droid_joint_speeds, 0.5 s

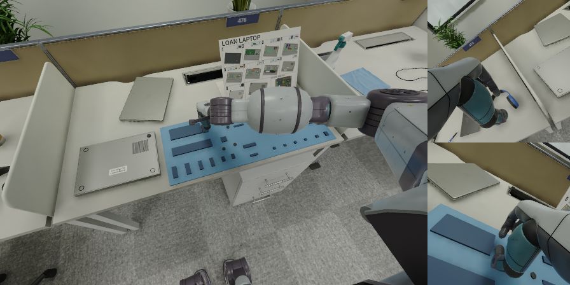R joints 76 48 -83 114 21 -65 83, 670 -112 800, 6 12 -99, 100 -4 6, 8, tips 24 38 133, 26 78 135, 9 54 93. L joints 89 114 -75 124 85 -43 15, 460 601 1066, 1 0 -100, -100 -1 -1, 20, tips 21 -30 153, 22 -86 154, 9 -54 93. Torso joints 485. Base. Head -17 58. Camera 179 -20 1435, 51 -15 -85, -29 -96 0

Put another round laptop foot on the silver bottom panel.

[-0.05, 0.41, -0.01, 0.02, 0.07, 0.38, -0.12, 0.94, 0.000, 0.000, 0.000, 0.000, 0.000, 0.000, 0.000, 0.000, 0.000, 0.00, 0.00, 0.00, 0.00, 0.00, 0.00, 0.00, 0.84, 0.000, 0.000, 0.000, 0.000, 0.000, 0.000, 0.000, 0.000, 0.000, 0.000, 0.000, 0.000, 0.000, 0.00, 0.00]
